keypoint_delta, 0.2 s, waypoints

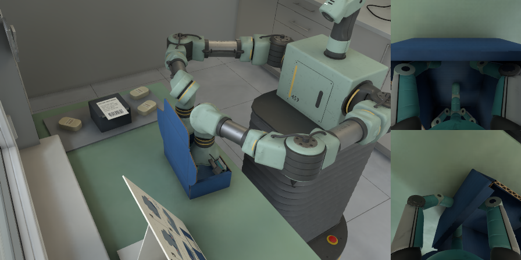R -9 827 919, 0 100 0, 41 0 -91, 7, tips 0 -13 131, 8 8 130, -7 8 131. L 51 827 782, 0 100 1, -58 0 -81, 62, tips 0 38 141, 35 -20 142, -34 -20 142. Base. Camera 839, 2 63 78, 100 -4 0

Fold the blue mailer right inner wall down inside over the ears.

R499502500504500495498500508t500505498i498495497m504494496 L501512501497500494502501502t500499500i502496503m497499502
